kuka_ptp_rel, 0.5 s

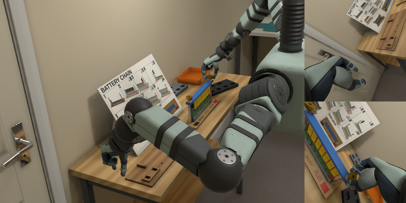R joints 149 43 -24 104 -13 -7 -58, 476 -436 938, 1 -1 -100, 97 22 1, 22, tips 13 22 105, 20 55 106, 5 57 105, -9 34 55. L joints 150 98 50 112 74 -3 -93, 413 418 994, -1 0 -100, -94 35 1, 16, tips 13 -19 105, 13 -60 105, 5 -36 62, -9 -34 55. Torso joints 745. Base. Camera -142 1116 1623, 47 -77 -43, -87 -49 -7

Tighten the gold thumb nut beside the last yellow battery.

R: PTP_REL {A1 0.89, A2 -3.21, A3 4.14, A4 6.55, A5 12.50, A6 14.06, A7 20.38}
R: GRIP(4.9)
R: SET_thumb({thumb_x 0.9, thumb_y 10.4, thumb_z -2.7})
R: SET_index({index_x -0.8, index_y -4.2, index_z -1.8})
R: SET_middle({middle_x -0.2, middle_y -5.9, middle_z -2.1})
R: SET_ring({ring_x 0.0, ring_y 0.1, ring_z -2.3})
L: GRIP(16.6)
